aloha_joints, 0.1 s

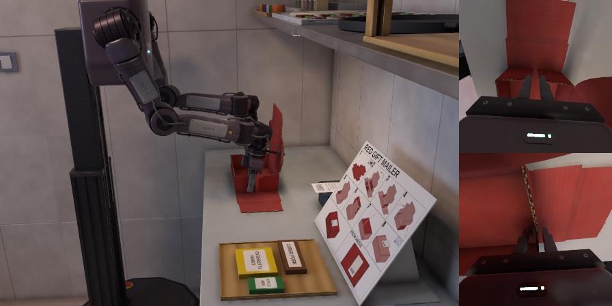R joints 18 -8 -16 59 -11 -88 28, 466 -56 29, -19 0 -98, 2 -100 0, 28. L joints 14 -8 -9 73 66 -84 36, 486 184 76, 1 0 -100, 100 2 1, 17. Torso joints 903. Base. Camera 347 -1557 680, 3 94 -33, 100 -4 -3
[0.249, -0.138, -0.163, 1.270, 1.155, -1.472, 0.626, 0.16, 0.311, -0.143, -0.273, 1.023, -0.192, -1.544, 0.481, 0.25, 0.903, 0.000, 0.000, 0.000]

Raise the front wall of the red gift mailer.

[0.249, -0.153, -0.136, 1.252, 1.131, -1.450, 0.628, 0.17, 0.316, -0.144, -0.275, 1.015, -0.190, -1.540, 0.481, 0.29, 0.903, 0.000, 0.000, 0.000]
